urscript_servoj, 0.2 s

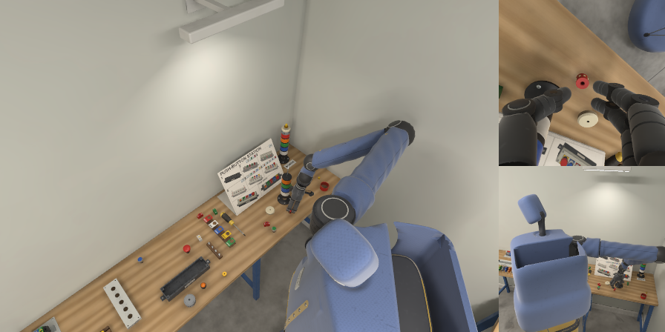R joints 88 122 -130 117 -41 -12 -10, 195 -719 866, 19 5 -98, 6 100 6, 33, tips 0 -29 177, 15 27 178, -15 26 178. Torso joints 893. Base. Camera 220 346 2386, 14 -65 -75, -98 -19 -1
servoj([1.5352, 2.1351, -2.2711, 2.0501, -0.7133, -0.2151, -0.1816])
rq_move(200)
set_thumb([0.000, -0.029, 0.177])
set_index([0.015, 0.027, 0.178])
set_middle([-0.015, 0.026, 0.178])
set_torso([0.893])
set_base([0.000, 0.000, 0.0000])

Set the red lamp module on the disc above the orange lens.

servoj([1.5454, 2.1217, -2.3095, 2.0342, -0.6829, -0.2191, -0.1904])
rq_move(201)
set_thumb([0.000, -0.028, 0.177])
set_index([0.015, 0.026, 0.178])
set_base([0.000, 0.000, -0.0002])
